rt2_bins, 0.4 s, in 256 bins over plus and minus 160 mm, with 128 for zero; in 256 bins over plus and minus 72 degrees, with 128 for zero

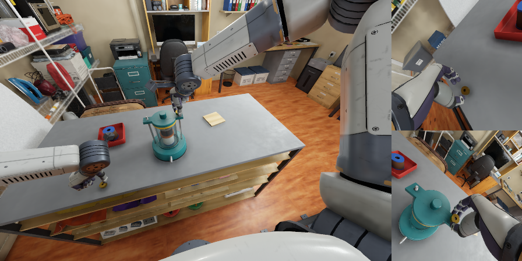R 581 -66 230, 0 0 -100, 99 11 0, 18, tips 15 30 124, 24 62 125, 6 63 125, -10 43 56, -22 42 51. L 449 300 55, -1 0 -100, -26 -97 1, 37, tips 15 -21 125, 23 -73 125, 6 -73 125, -10 -40 66, -21 -39 60. Base. Camera 128 -19 567, 68 -18 -71, -26 -97 0

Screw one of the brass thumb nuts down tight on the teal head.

0 129 129 129 128 128 49 248 128 128 128 128 128 128 128 128 128 128 128 128 128 128 128 128 128 128 128 128 128 157 128 128 128 128 128 128 128 128 128 128 128 128 128 128 128 128 128 128
